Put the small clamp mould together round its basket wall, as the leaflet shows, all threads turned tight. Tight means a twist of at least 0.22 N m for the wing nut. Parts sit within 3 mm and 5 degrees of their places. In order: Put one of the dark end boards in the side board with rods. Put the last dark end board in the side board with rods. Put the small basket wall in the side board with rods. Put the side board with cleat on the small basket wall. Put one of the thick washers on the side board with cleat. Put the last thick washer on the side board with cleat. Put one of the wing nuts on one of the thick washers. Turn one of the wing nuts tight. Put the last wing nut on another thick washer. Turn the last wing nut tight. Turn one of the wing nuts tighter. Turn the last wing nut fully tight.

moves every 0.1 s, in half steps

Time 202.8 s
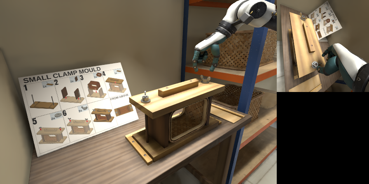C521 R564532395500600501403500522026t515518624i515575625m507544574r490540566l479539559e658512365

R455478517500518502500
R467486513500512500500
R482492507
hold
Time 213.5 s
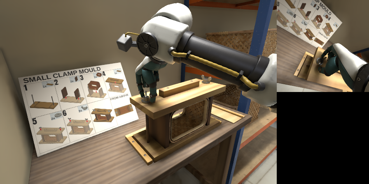C521 R504544355501600500458500591024t509519624i517572625m507544566r490542558l479541553e573520283

R498490496500484500500t504493500i499508500m499500506r500499504l500499502
R500472496t502499500i499498501m499499505r499501503l500500502
R505450490500496500500m500499504r500500502
R516434477m500500502r500500502l500500502
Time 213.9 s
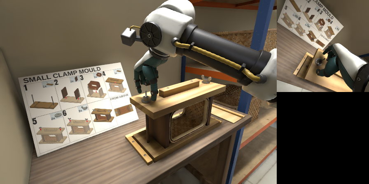C521 R504539355501600501450500586042t514508624i515586625m506543573r490542563l478540556e573520285

R527432460
R534430445r500499501l500500502
R538432439r500499501
R538438439r500499501
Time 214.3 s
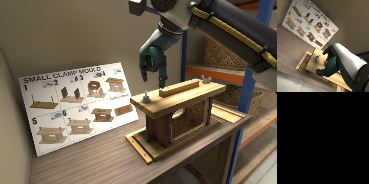C521 R509529348501600501449500586041t514508624i515586625m506544574r490541565l478539558e573521281

R532448447l501500501
R523460462t501500500
R516474475
R509486487
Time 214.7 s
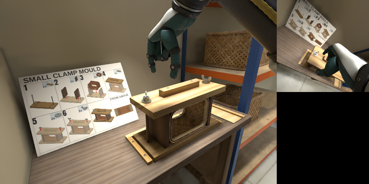C521 R515519339501600501449500586041t515508624i515586625m506544574r490540566l479539559e572522278

hold
R502496496
hold
hold
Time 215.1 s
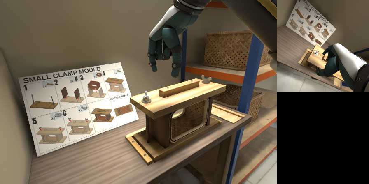C521 R515519338501600500449500586041t515508624i515586625m506544574r490540566l479539559e572522278

hold
hold
hold
hold
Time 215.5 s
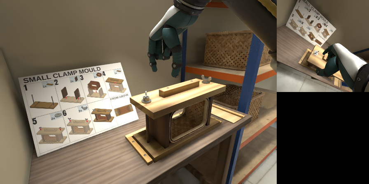C521 R515519338501600500449500586041t515508624i515586625m506544574r490540566l479539559e572522278

done
